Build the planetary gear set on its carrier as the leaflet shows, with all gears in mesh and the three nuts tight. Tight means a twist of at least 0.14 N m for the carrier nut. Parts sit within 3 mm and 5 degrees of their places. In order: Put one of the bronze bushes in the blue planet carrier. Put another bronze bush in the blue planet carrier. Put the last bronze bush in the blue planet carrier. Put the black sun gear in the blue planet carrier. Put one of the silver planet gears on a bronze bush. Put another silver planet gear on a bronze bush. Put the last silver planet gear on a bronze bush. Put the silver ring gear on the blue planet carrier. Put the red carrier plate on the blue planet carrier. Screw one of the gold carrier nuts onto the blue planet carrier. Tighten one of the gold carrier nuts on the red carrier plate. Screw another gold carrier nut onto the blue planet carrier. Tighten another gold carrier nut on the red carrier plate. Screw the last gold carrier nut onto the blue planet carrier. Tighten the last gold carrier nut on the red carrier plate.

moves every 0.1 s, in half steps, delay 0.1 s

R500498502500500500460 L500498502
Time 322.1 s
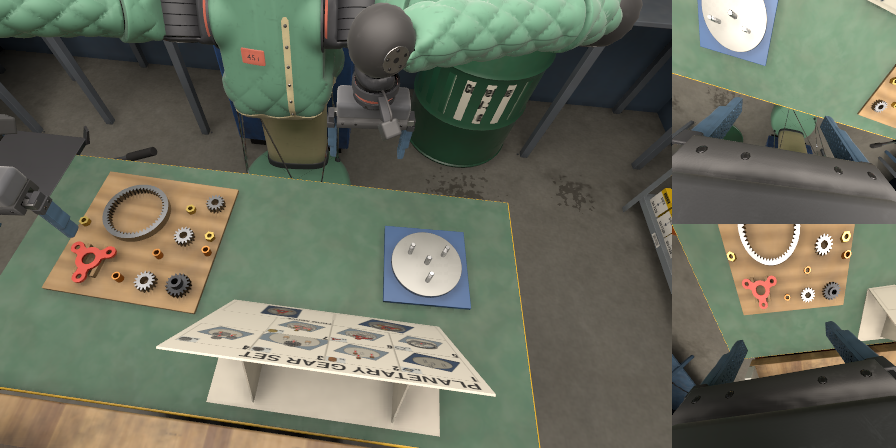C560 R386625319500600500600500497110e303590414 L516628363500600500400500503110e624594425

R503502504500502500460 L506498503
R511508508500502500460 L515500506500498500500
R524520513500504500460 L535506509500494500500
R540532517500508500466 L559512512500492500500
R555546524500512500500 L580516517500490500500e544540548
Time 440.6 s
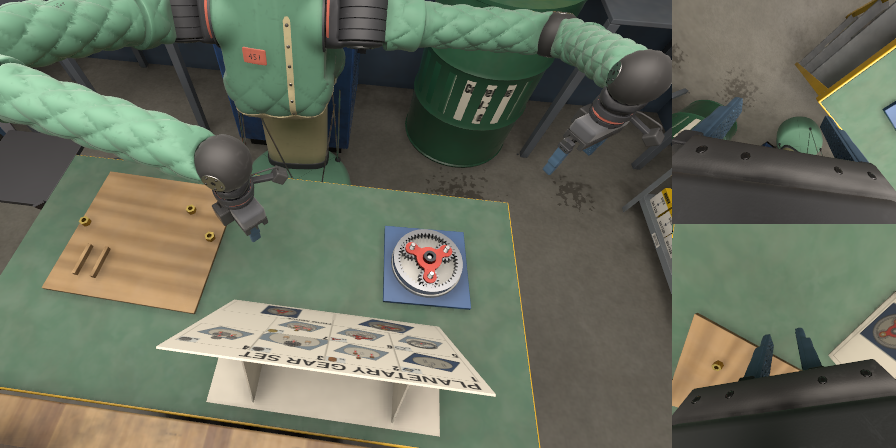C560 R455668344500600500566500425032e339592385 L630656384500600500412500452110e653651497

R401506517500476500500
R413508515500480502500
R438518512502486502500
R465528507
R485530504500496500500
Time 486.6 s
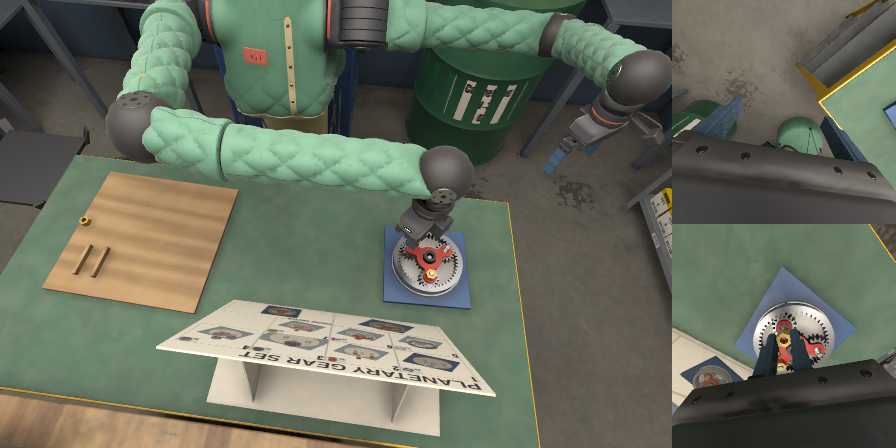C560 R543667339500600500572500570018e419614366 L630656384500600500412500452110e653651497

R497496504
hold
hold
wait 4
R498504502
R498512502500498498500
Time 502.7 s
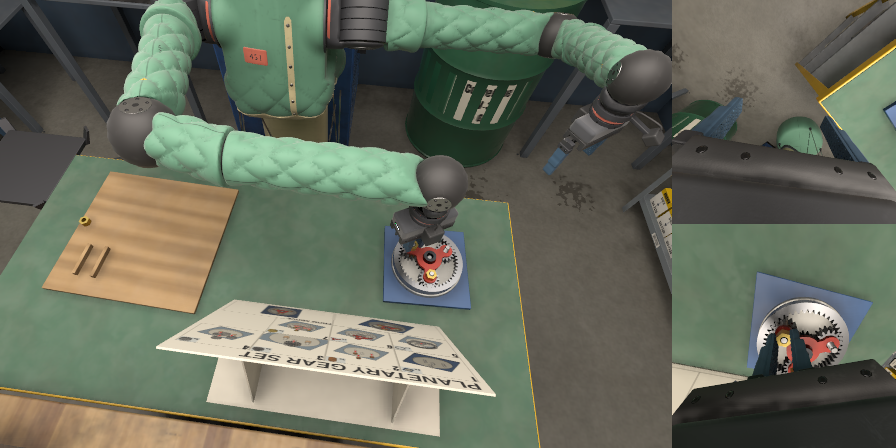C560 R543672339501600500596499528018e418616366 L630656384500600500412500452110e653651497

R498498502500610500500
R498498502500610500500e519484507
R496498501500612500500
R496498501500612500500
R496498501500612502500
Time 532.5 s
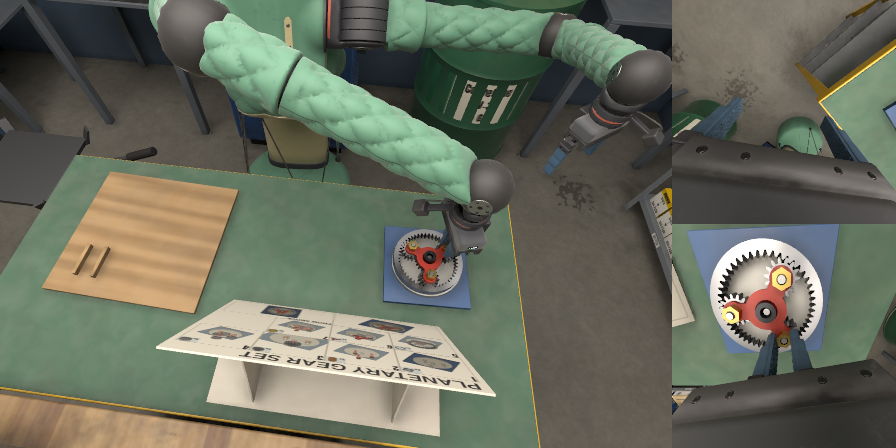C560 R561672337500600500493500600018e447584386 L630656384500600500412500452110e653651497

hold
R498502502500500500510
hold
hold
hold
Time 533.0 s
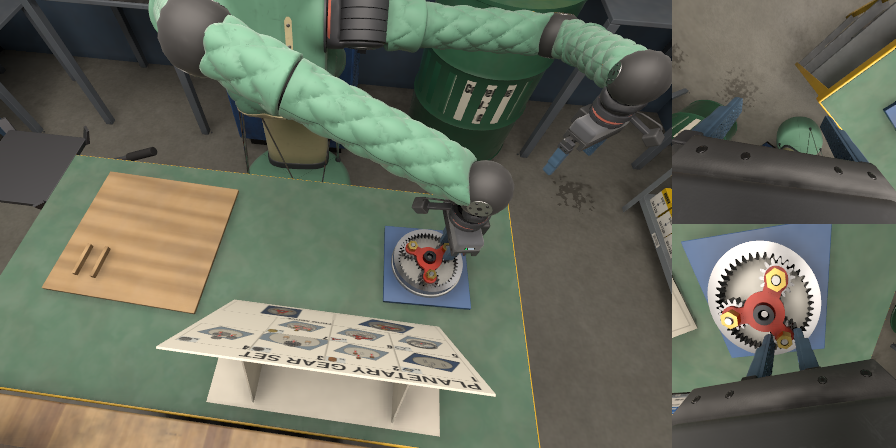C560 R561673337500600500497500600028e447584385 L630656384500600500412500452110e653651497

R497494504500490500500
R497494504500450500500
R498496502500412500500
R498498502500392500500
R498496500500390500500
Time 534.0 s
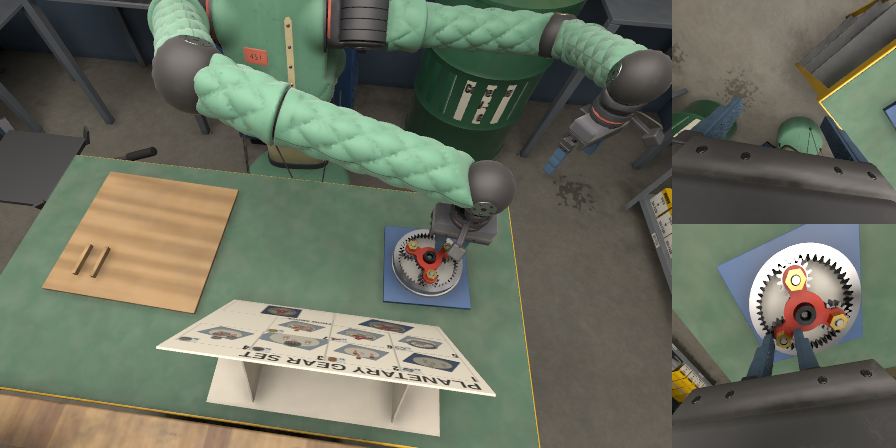C560 R561672337499600501401499510028e442596378 L630656384500600500412500452110e653651497

R498496502500390500500
R499498504498390500500
R499498504500390500500
R498496502500392500500
R498496502500390500500e513532496
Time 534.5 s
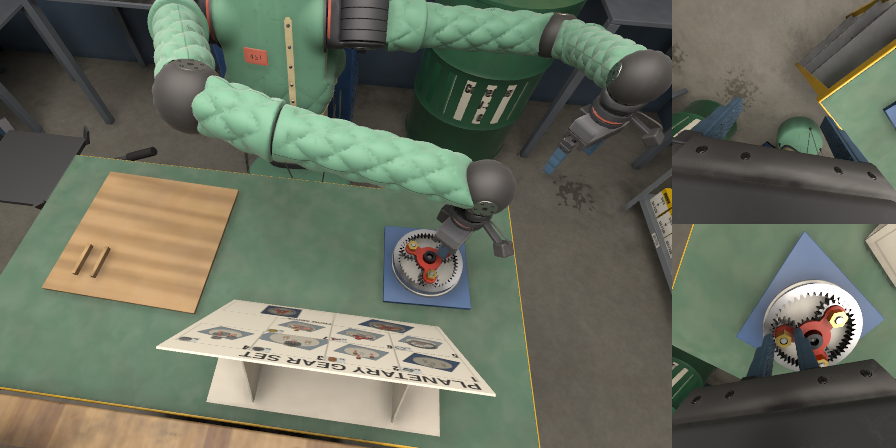C560 R561672337499600500438500421028e440604374 L630656384500600500412500452110e653651497

R497496504500388498500
R497496504500388500500
R498498502500392500500
R498498502500390500500
R498496502500388500500
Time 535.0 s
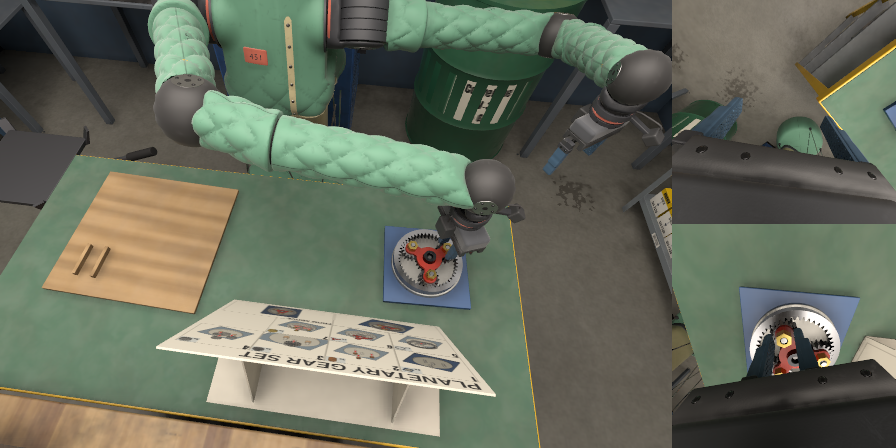C560 R561672337500600500533500406028e438610372 L630656384500600500412500452110e653651497

R498496502500390500500
R498496502500392500500
R498496502500388500500
R498496502500390500500
R498496502500388500500
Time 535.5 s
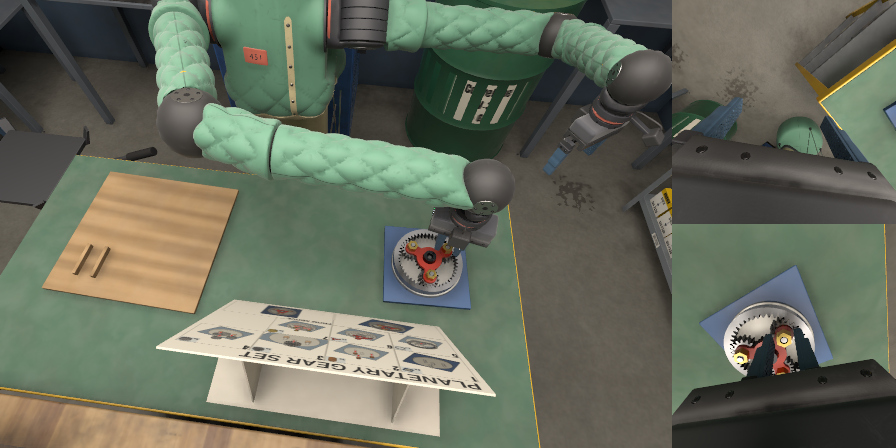C560 R561672337500600500598500478028e438615371 L630656384500600500412500452110e653651497

R498496502500390500500
R497496504500400500500
R497498504500436500500
R498498502
hold
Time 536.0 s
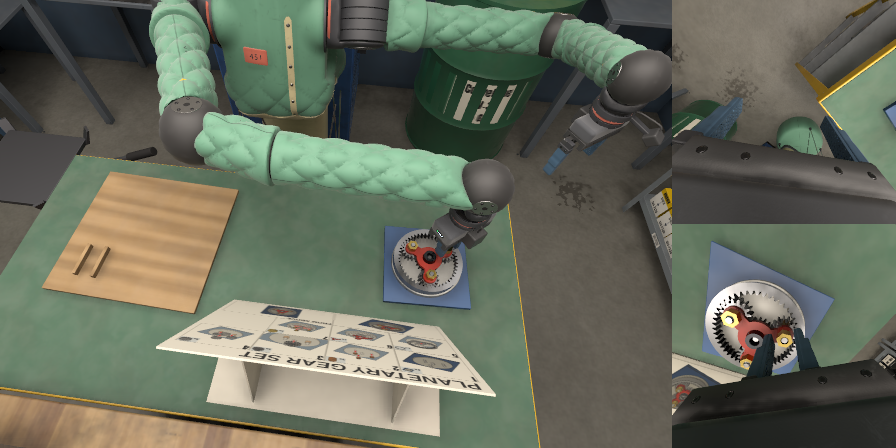C560 R561672337500600500585500553028e437619370 L630656384500600500412500452110e653651497

R498496502500500500472
hold
hold
R496496501500502500500
R496496501500512500500
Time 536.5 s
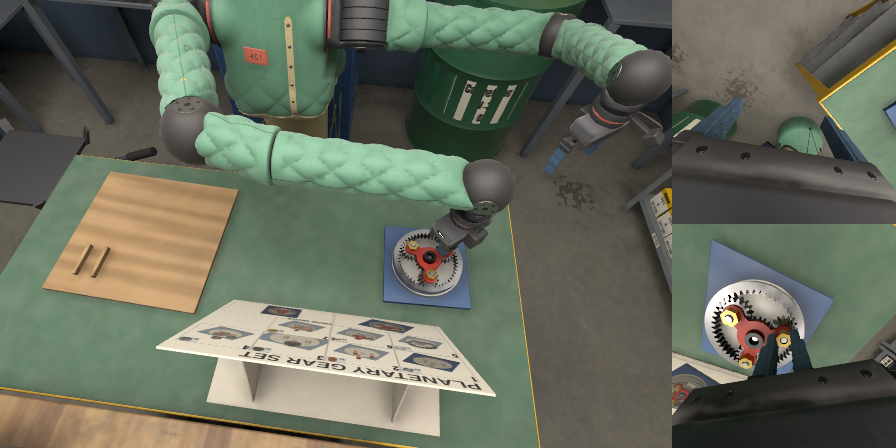C560 R561672337500600500585500553018e438619370 L630656384500600500412500452110e653651497

R496496501500550500500e519496507
R496496501500588500500
R498496502500606500500
R496496501500610500500
R496496501500612500500
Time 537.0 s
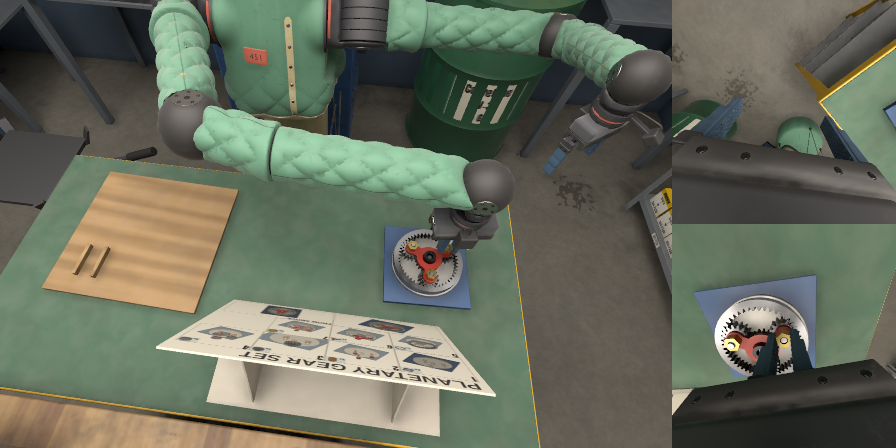C560 R561672337500600500600500493018e438617371 L630656384500600500412500452110e653651497

R496496501500612500500
R498496502500610500500
R498496502500612500500
R498496502500610500500e523486511
R496496501500608502500
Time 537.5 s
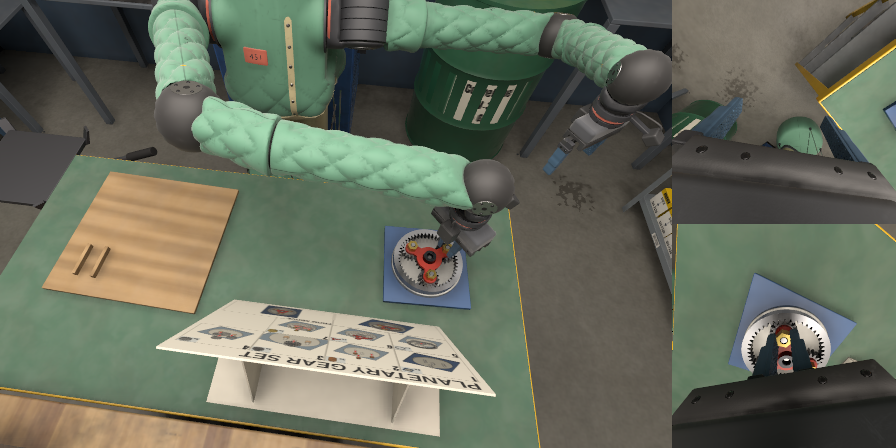C560 R561672337500600500547500412018e438613372 L630656384500600500412500452110e653651497

R496496501500612502500
R496496501500612500500
R498496502500610500500
R496496501500610502500
R498496502500612502500
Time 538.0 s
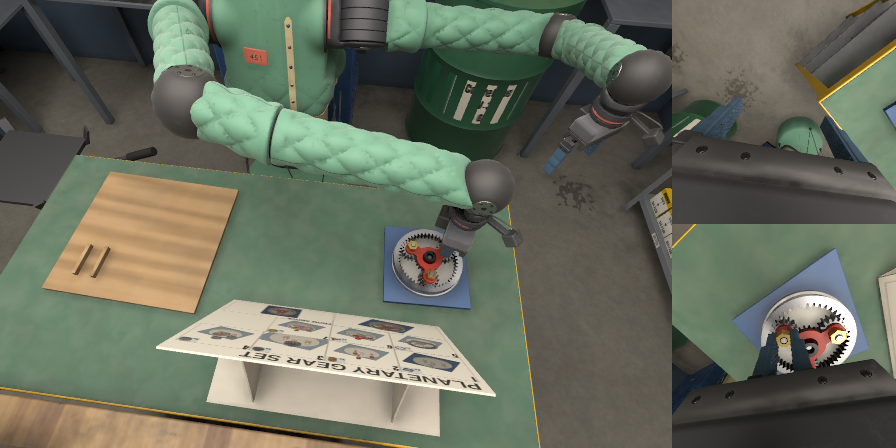C560 R561672337500600500450500413018e439606374 L630656384500600500412500452110e653651497

R498496502500610502500
R498496502500612502500
R496496501500608502500e528482516
R496496501500612502500
R496496501500612502500
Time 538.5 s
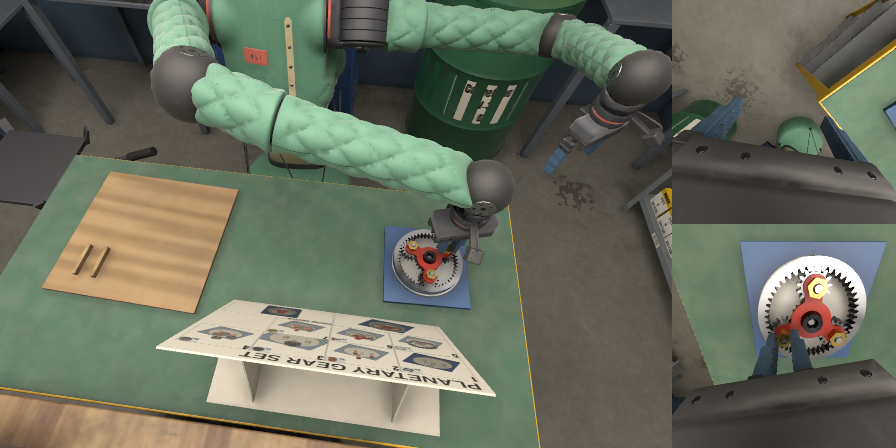C560 R561672338500600501400500496018e440600376 L630656384500600500412500452110e653651497

R496496501500610502500
R496496501500612502500
R496496501500610502500
R496496501500612502500
R496496501500608502500
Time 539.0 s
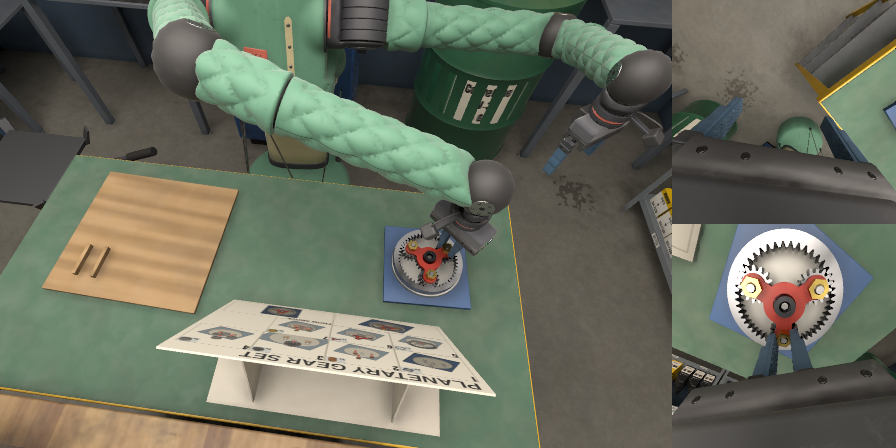C560 R561672337500600501443500582018e443592380 L630656384500600500412500452110e653651497

R496496501500600502500
R496496501500562502500
hold
hold
R496496501500500500510
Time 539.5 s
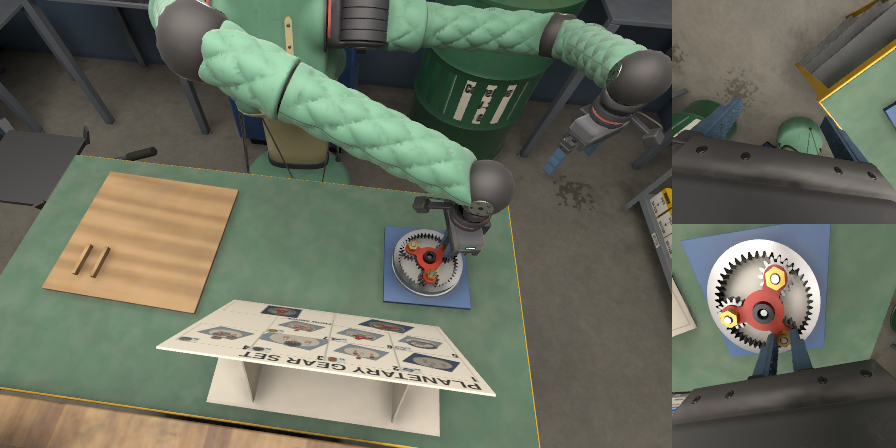C560 R561672337500600500497500600018e446586384 L630656384500600500412500452110e653651497

hold
hold
hold
hold
R500498502500470500500e519524496
R498498502500428500500
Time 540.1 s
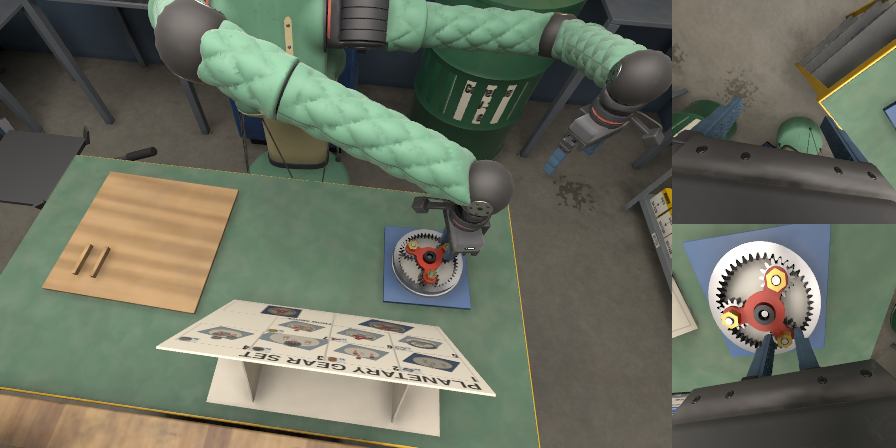C560 R561672337500600500497500600028e445586384 L630656384500600500412500452110e653651497

R497496504500400500500
R496496501500390500500
R498498502500390500500
R498498502500390500500
R497496504498392500500
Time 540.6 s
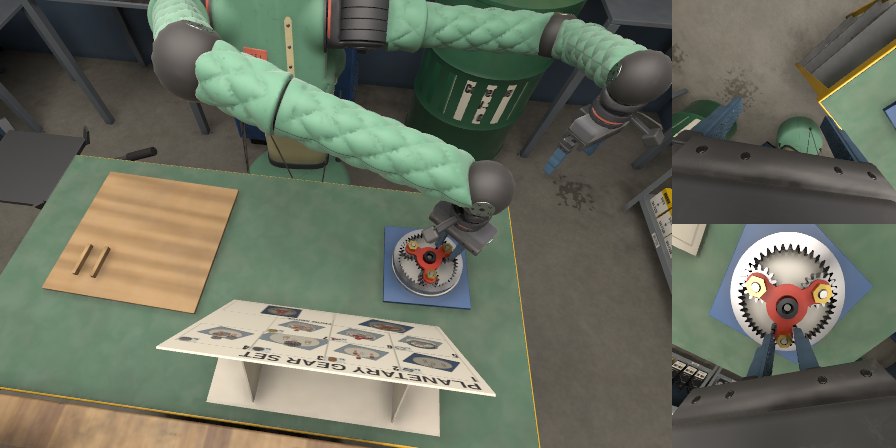C560 R561672337500600501423499564028e443593380 L630656384500600500412500452110e653651497

R498496502498388500500
R498496502500390500500
R498498502500390500500
R498498502500390500500
R499498504500388500500
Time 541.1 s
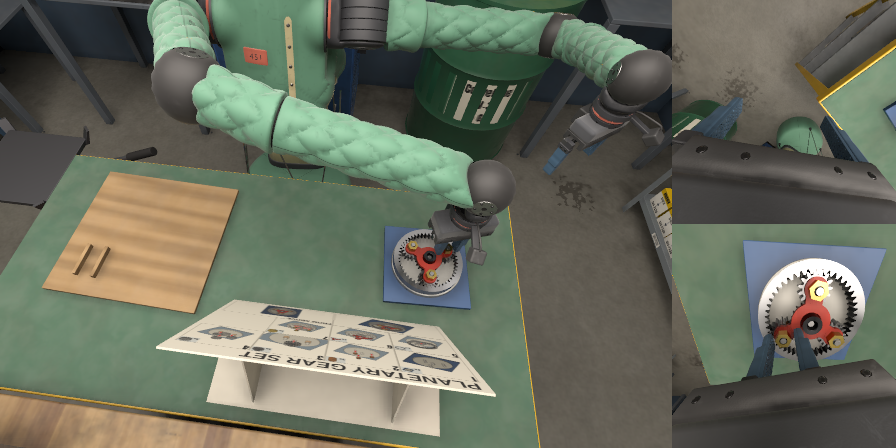C560 R561672337499600500404499471028e440601376 L630656384500600500412500452110e653651497

R499496504500388500500
R498496502500390500500e513534496
R498498502500388500500
R498498502500388500500
R497496504502388500500
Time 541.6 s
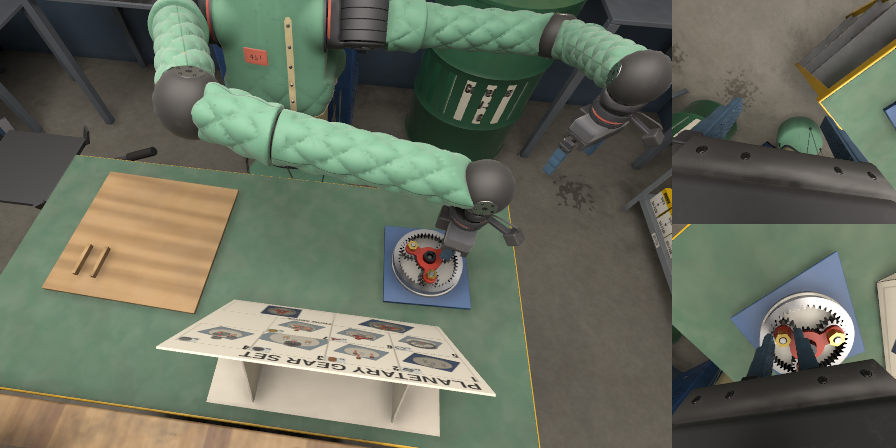C560 R561672337499600499474499404028e439607373 L630656384500600500412500452110e653651497

R498496502500390500500
R498496502500390498500
R498498502500390500500
R498498502500390500500
R497496504500390500500
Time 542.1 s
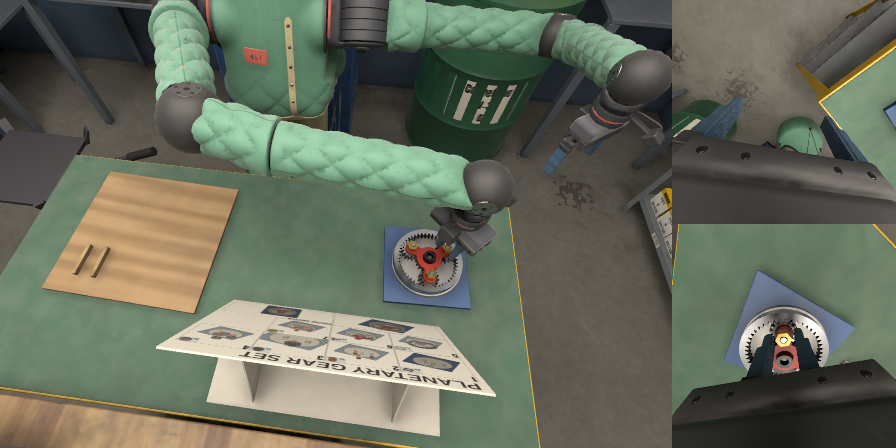C560 R561672337500600500568500427028e438614371 L630656384500600500412500452110e653651497

R497496504500390500500e518522500
R498496502500390500500
R498496502500392500500
R498498502500390500500
R498498502500418500500
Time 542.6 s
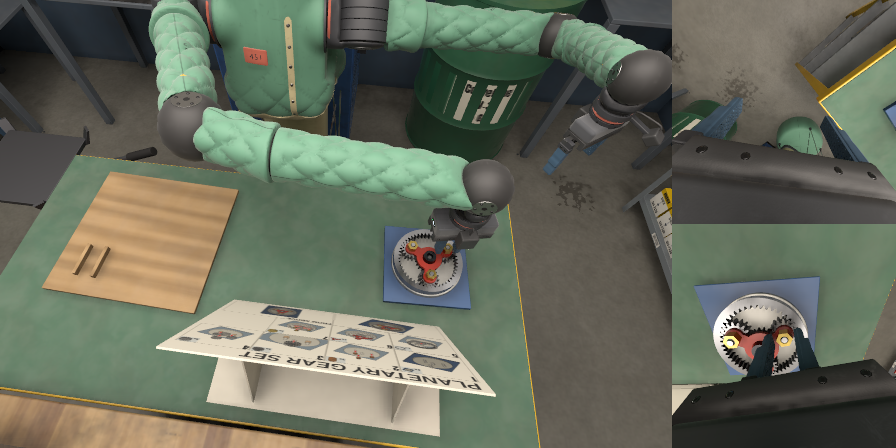C560 R561672337500600500598500519028e437618370 L630656384500600500412500452110e653651497

R497498504500462500500
hold
R498496502500500500472
hold
hold
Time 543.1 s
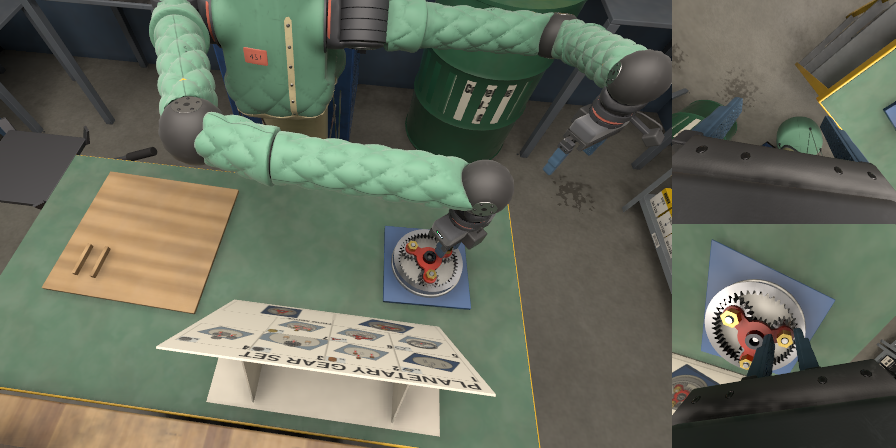C560 R561672337500600500585500553028e437619370 L630656384500600500412500452110e653651497

hold
hold
R498496502500528500500
R498496502500572500500
R496496501500602500500
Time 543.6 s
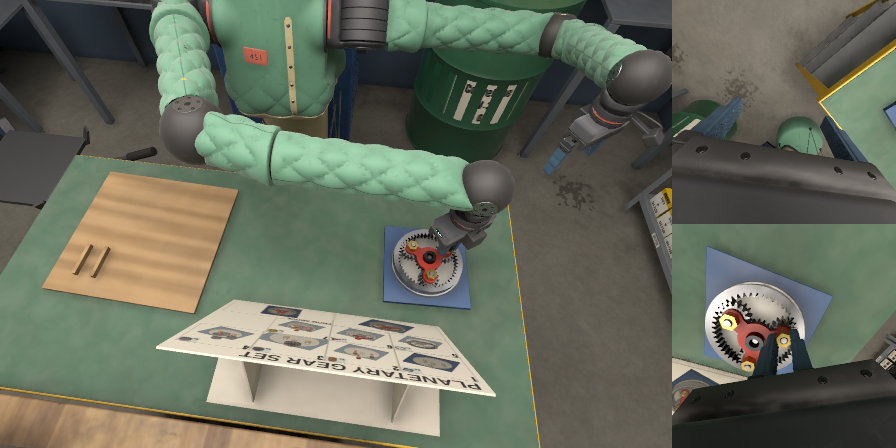C560 R561672337500600500591500540018e438619370 L630656384500600500412500452110e653651497

R496496501500610500500
R496496501500612500500
R496496501500612500500e519488509
R496496501500612500500
R496496501500612502500
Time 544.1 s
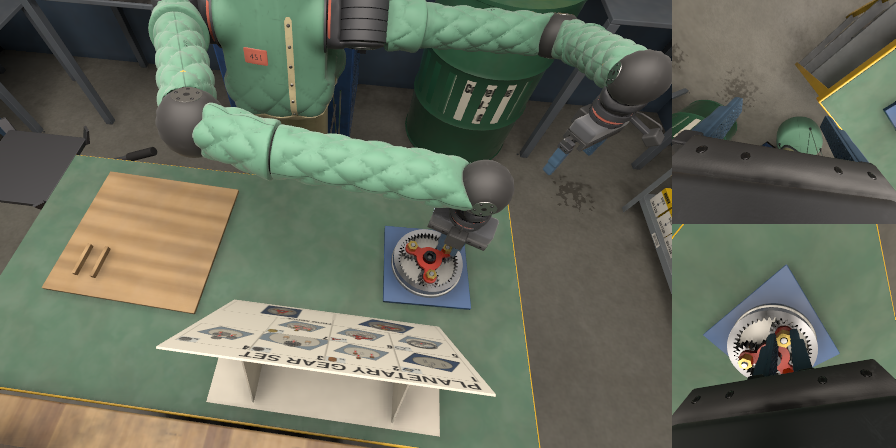C560 R561672337501600500584500446018e437615371 L630656384500600500412500452110e653651497

R496496501500612502500
R498496502500610500500
R496496501500612500500
R496496501500612502500
R496496501500612502500
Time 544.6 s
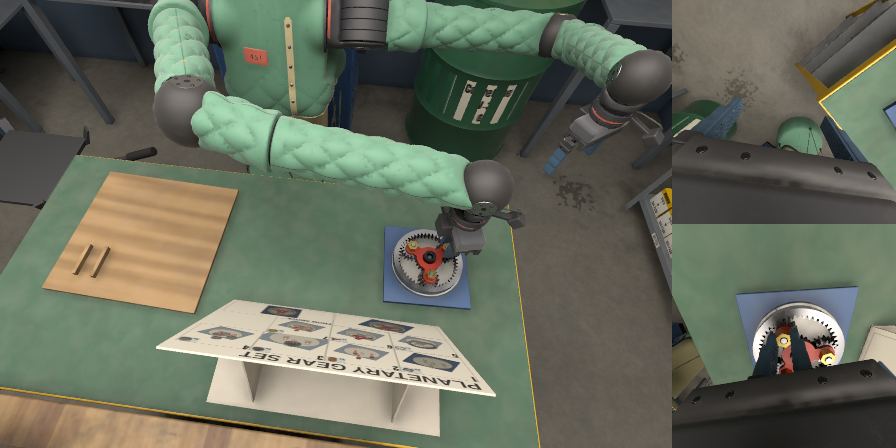C560 R561672337500600500499500400018e438610372 L630656384500600500412500452110e653651497

R496496501500610502500e526484514
R496496501500610502500
R496496501500612502500
R496496501500610502500
R496496501500612502500
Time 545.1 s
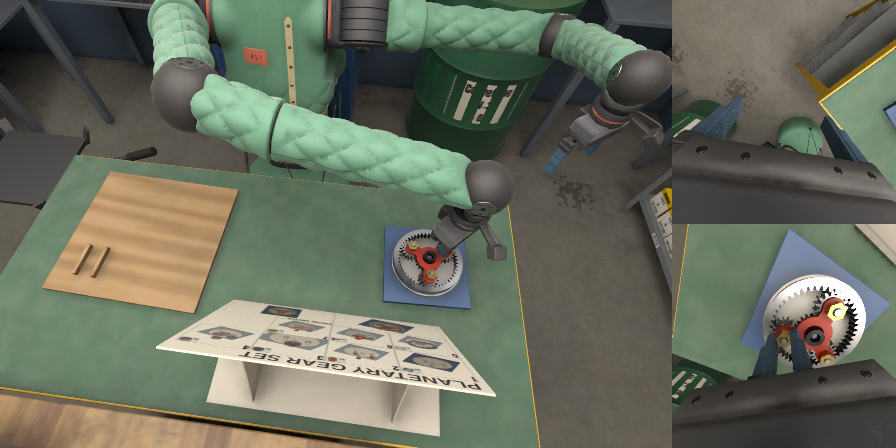C560 R561672337500600500414500448018e439604375 L630656384500600500412500452110e653651497

R496496501500610502500
R496496501500610502500
R496496501500610502500
R496496501500610502500e534482519
R496496501500610502500
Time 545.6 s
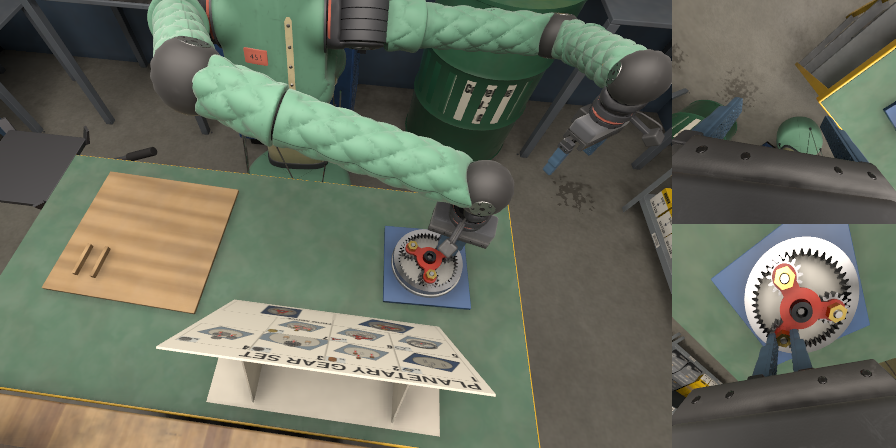C560 R561673337500600500411500545018e441597378 L630656384500600500412500452110e653651497

R496496501500610502500
R496496501500612502500
R496496501500610502500
R496496501500584502500
R496496501500542502500
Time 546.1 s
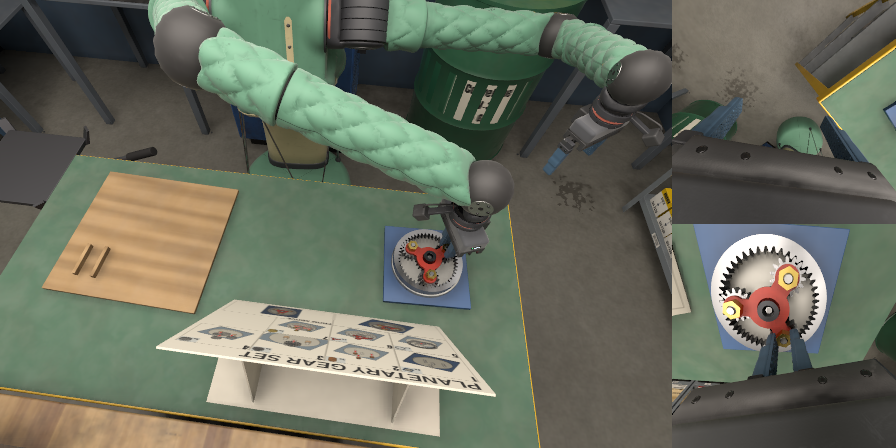C560 R561673337501600500488500599018e444588383 L630656384500600500412500452110e653651497

hold
hold
R496496501500498500510
hold
hold
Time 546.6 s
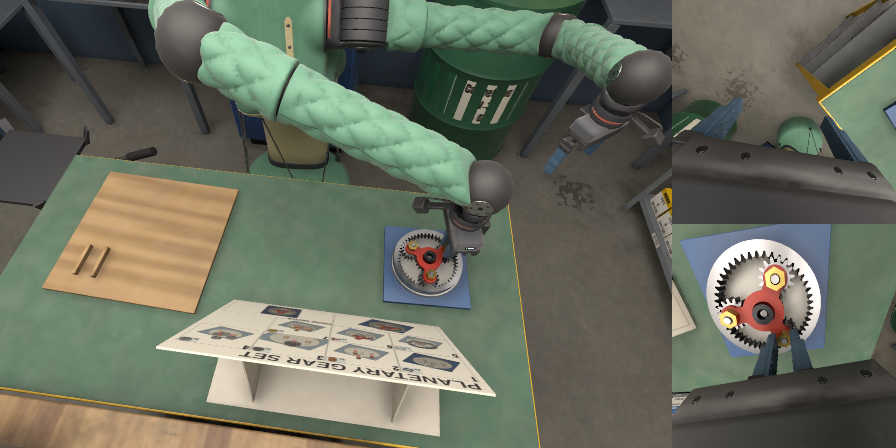C560 R561673337501600500497500600018e445586384 L630656384500600500412500452110e653651497

hold
hold
R499498504500472500500
R498498502500430500500
R498498502500400500500
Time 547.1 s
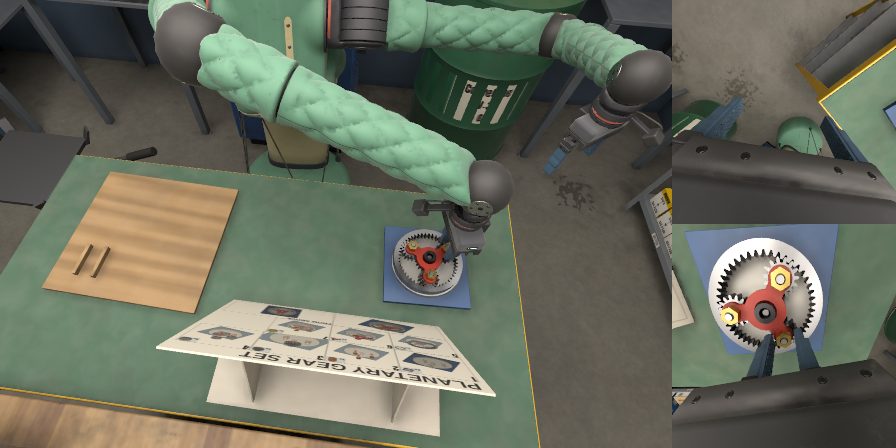C560 R561673338500600500483500598028e445587383 L630656384500600500412500452110e653651497

R498496502500390500500
R497496504500390500500
R498496502500390500500
R498498502500390500500
R498498502500390500500e511542489
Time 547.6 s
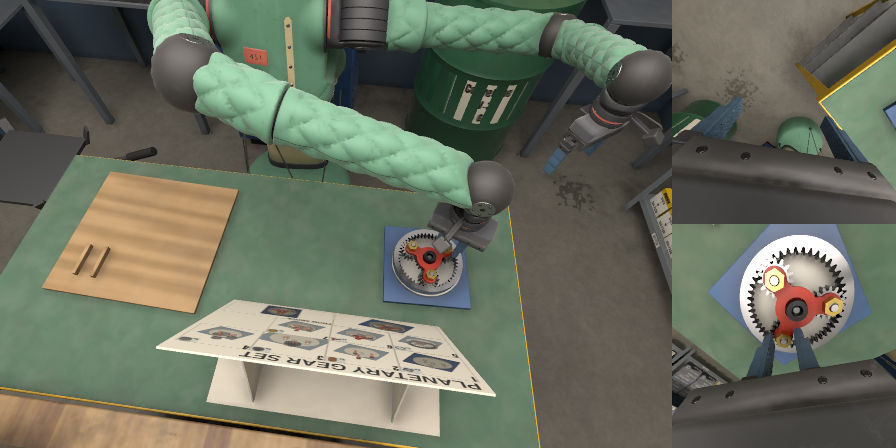C560 R561672337500600501408499540028e442596378 L630656384500600500412500452110e653651497

R498496502500388500500
R498496502498390500500
R497496504500390498500
R497498504500390500500
R498498502500388500500
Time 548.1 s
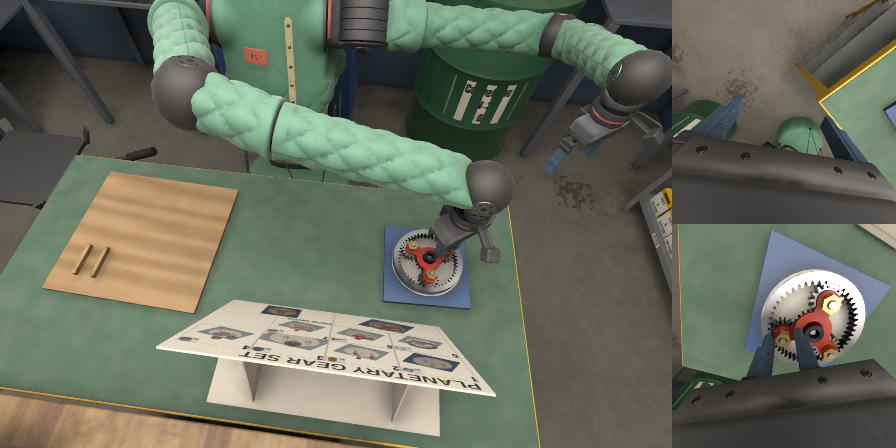C560 R561672337500600500417500444028e439603375 L630656384500600500412500452110e653651497

R500498502500388500500
R498496502500390500500
R497496504500390500500
R497498504500392498500e517528496
R498496502500392498500
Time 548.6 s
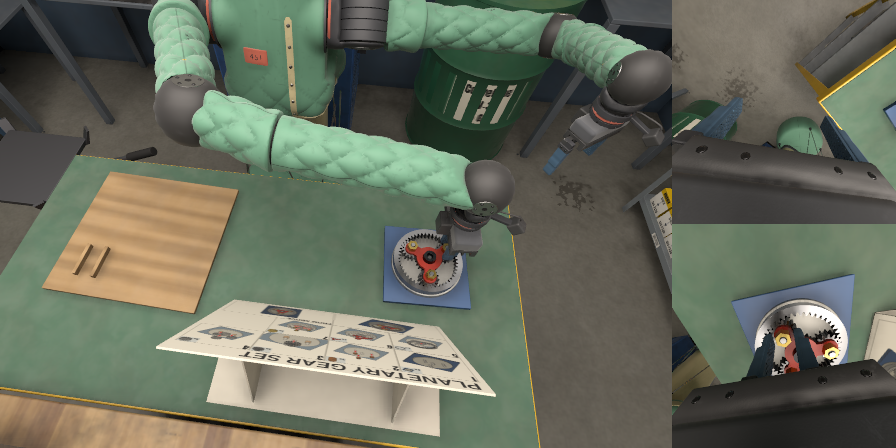C560 R561673337499600500504500400028e438610372 L630656384500600500412500452110e653651497

R498496502500390500500
R498498502500390500500
R500498502500390500500
R498496502500390500500
R497496504500390500500
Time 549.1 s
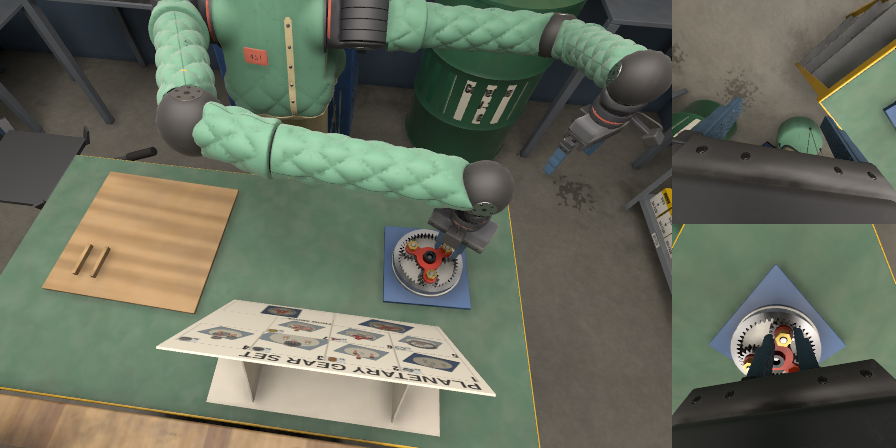C560 R561673337500600500587500450028e438615371 L630656384500600500412500452110e653651497

R498496502500390500500
R498496502500392500500
R497498504500390500500
R497498504500416500500
R498498502500458500500
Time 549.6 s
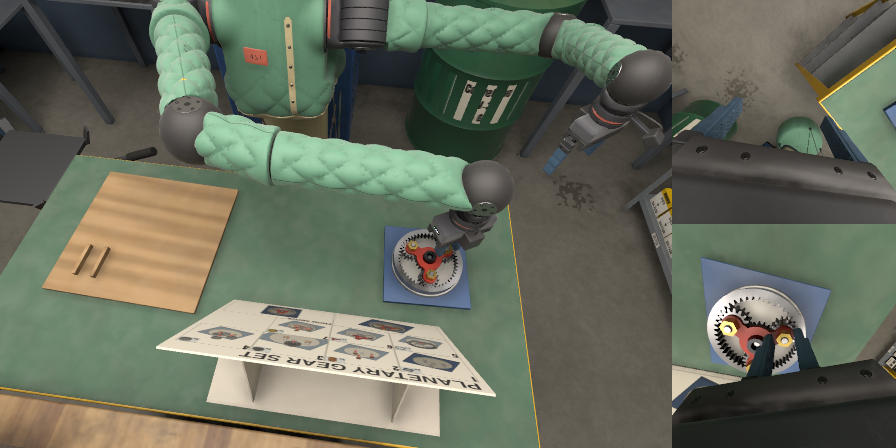C560 R561673337500600500590500544028e437619370 L630656384500600500412500452110e653651497

hold
R498496502500500500472
hold
hold
hold
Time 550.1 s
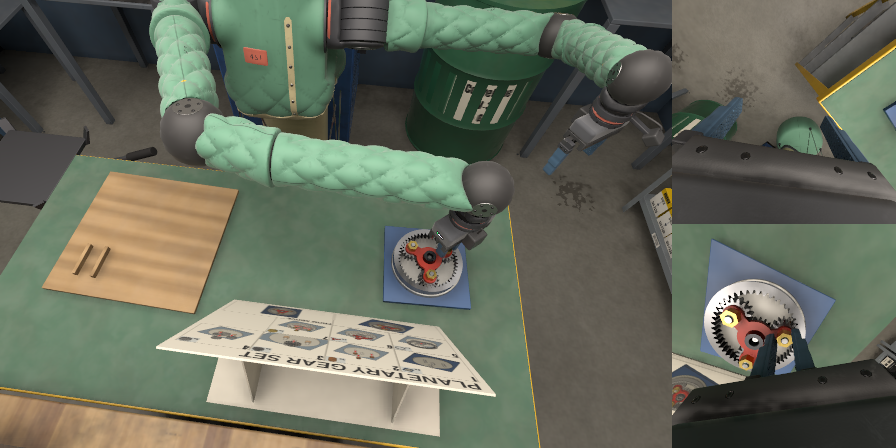C560 R561673337500600501585500553018e438620370 L630656384500600500412500452110e653651497

hold
R498496502498530500500
R498496502498572500500
R496496501500602500500
R496496501500612500500e517488508
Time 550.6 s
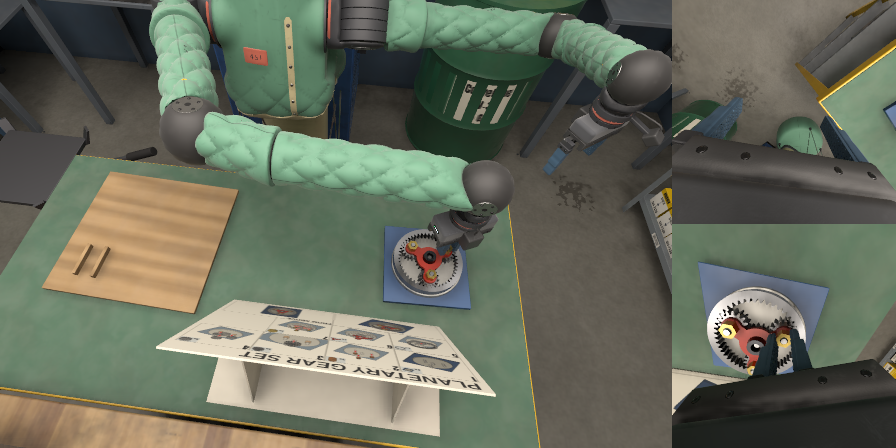C560 R561673337500600500598500522018e438619370 L630656384500600500412500452110e653651497

R496496501500610500500
R496496501500610500500
R498496502500612500500
R498496502500612500500
R496496501500610500500
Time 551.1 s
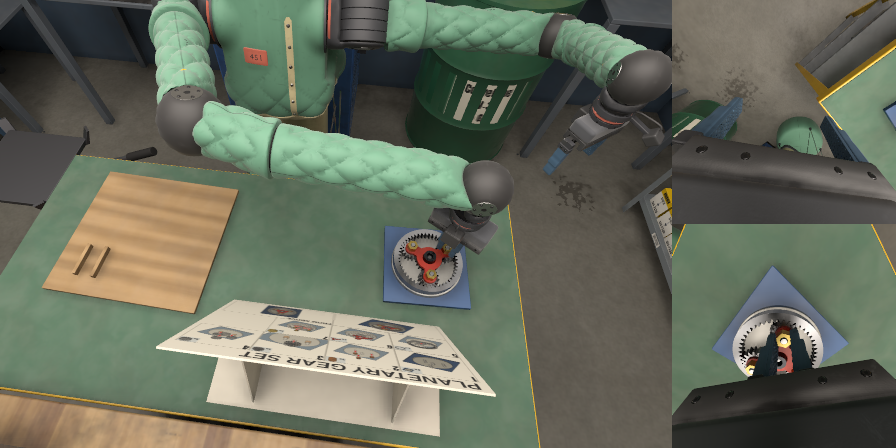C560 R561673337500600500571500430018e438615371 L630656384500600500412500452110e653651497

R496496501500612502500
R496496501500610502500
R498496502500610500500
R496496501500610502500
R496496501500610502500e526482514
